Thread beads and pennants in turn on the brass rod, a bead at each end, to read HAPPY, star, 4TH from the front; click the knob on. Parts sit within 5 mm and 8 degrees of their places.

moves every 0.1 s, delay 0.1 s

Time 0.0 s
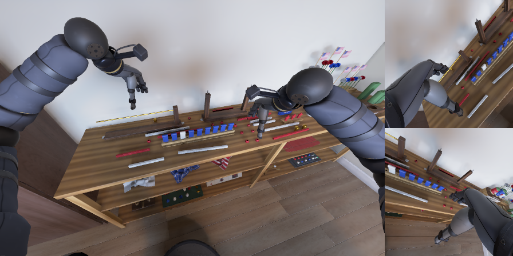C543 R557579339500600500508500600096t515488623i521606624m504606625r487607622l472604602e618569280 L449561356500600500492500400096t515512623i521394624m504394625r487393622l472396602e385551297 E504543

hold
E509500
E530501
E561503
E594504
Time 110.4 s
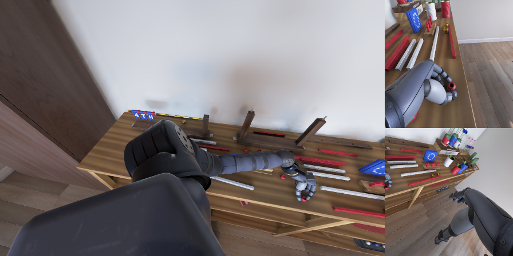C546 R623578220500600500594500534096t515488623i521606624m504606625r487607622l472604602e594568141 L624658292505584446400500491012t515472625i515435626m507456574r490459566l479461560e518623313 E570546

Lt500495500i501507500
Lt500496498i501506498r500500499
Lt501489497i502511496m500500498r500500497l500499498
Lt501482494i502517493m500500497l501500497
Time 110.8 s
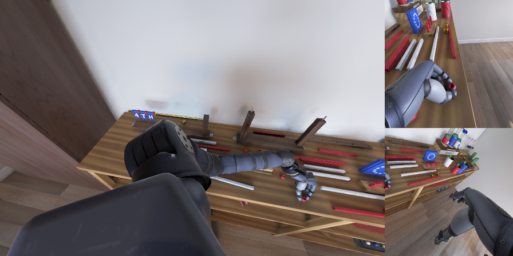C546 R623578220500600500594500534096t515488623i521606624m504606625r487607622l472604602e594568141 L624658292505584446400500491010t515472625i516438626m506456574r490459566l479461560e518623313 E570546

Lr500500497
Lt502481494i503517494m500500497r500500497l501500497
Li503517494m500500497r500500497
Lm500500497r500500497l500500498
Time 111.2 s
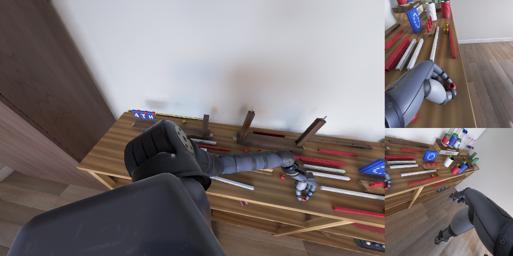C546 R623578220500600500594500534096t515488623i521606624m504606625r487607622l472604602e594568141 L624658292505584446400500491008t515470624i516439625m507456570r490460562l479461556e518623313 E570546

Lm500500497r500500497l500500498
L500499500
L497494501500500501500m500500497r500499497l500499498
L494487504501500501500
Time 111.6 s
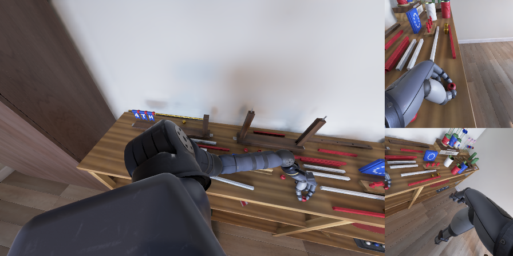C546 R623578220500600500594500534096t515488623i521606624m504606625r487607622l472604602e594568141 L623657293504584446400500491008t515470624i516439625m507456567r490460559l479460553e517623314 E570546

L487481508501499501500m500500497l500499498
L479477511502499502500m500500497r499499498
L471473516503498504500
L464470521503497505500
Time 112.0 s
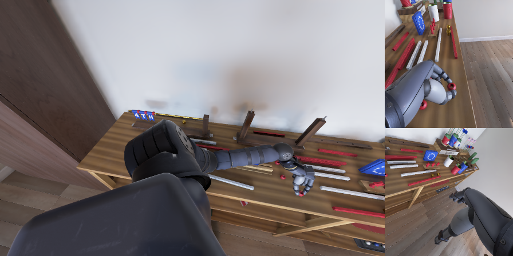C546 R623578220500600500594500534096t515488623i521606624m504606625r487607622l472604602e594568141 L615647298503586449401497489008t515470624i516439625m507456563r490458556l479459551e511623320 E570546

L456472525503497505500m500499499r500498499l500499499
L451474528504497506500
L449476529505496507500
L447479529505495507500
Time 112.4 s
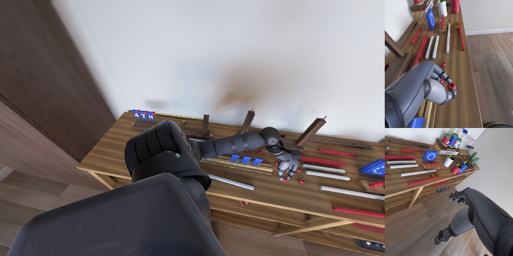C546 R623578220500600500594500534096t515488623i521606624m504606625r487607622l472604602e594568141 L594636310499589455402490482009t515470624i516439625m507455562r490457556l478458551e496620331 E570546

L446482529505496508500
L446483530505496508500
L446485531506495509500
L446486530506495509500e459479516
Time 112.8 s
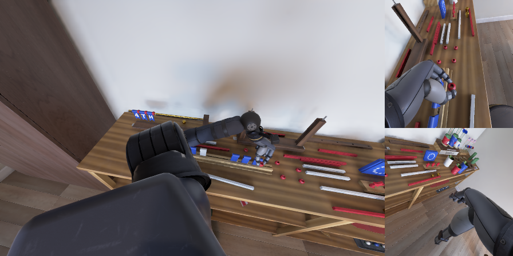C546 R623578220500600500594500534096t515488623i521606624m504606625r487607622l472604602e594568141 L573629322493592462405482474009t515470624i516439625m507455562r490457556l478458551e482615338 E570546

L445487530506495509500e459479512
L445488530507495510500e458478509
L445489530507495510500e460479503
L445490530507495510500e462484497
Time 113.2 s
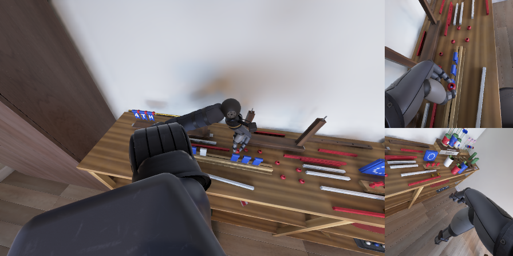C546 R623578220500600500594500534096t515488623i521606624m504606625r487607622l472604602e594568141 L545623337482594471411472463009t515470624i516439625m507455562r490457556l478458551e459604344 E570546

L444491530508494511500e462484495
L444492530508494511500e461477495
L444492530508494511500e460473493
L444491529508494512500e462472491
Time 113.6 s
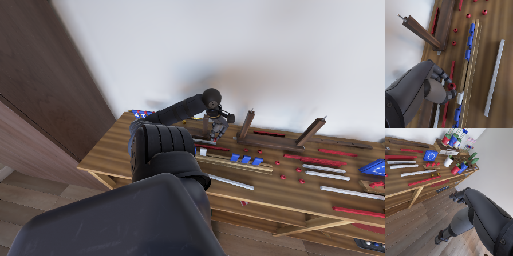C546 R623578220500600500594500534096t515488623i521606624m504606625r487607622l472604602e595568141 L520619351470593481420465451009t515470624i516439625m507455562r490457556l478458551e441595341 E570546

L444491529508494512500e468482485
L444491529508494511500e474494480
L443491529508494511500e477498478
L442491529508494511500e479498478
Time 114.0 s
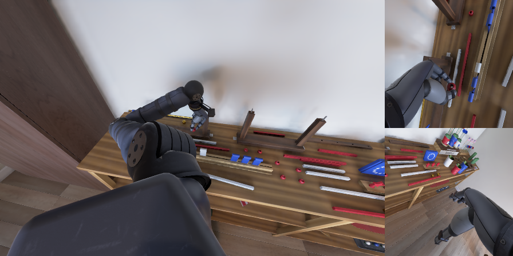C546 R623578220500600500594500534096t515488623i521606624m504606625r487607622l472604602e594568141 L495615364457590488432459439009t515470624i516439625m507455562r490457556l478458551e429591332 E570546

L442492529508494511500e480495479
L442493529508493511500e482496479
L442493528508493511500e486499480
L441495528508494511500
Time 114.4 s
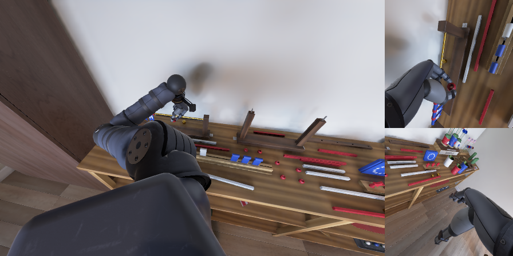C546 R624578220500600500594500534096t515488623i521606624m504606625r487607622l472604602e595568141 L473612375446584493443458429009t515470624i516439625m507455562r490457556l478458551e423590325 E570546

L441497528508494510500
L440498528508494510500e492503482
L440500528508495510500e498512483
L440503528508495510500e503516486
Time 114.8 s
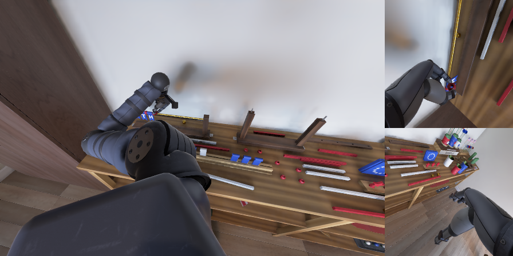C546 R623578220500600500594500534096t515488623i521606624m504606625r487607622l472604602e595568141 L444609389434575498457460419009t515470624i516439625m507455562r490457556l478458551e418591316 E570546

L440506527507495510500e506518489
L441509527507495509500e507518491
L441512526508495509500e507515493
L441515526508495509500e508514496
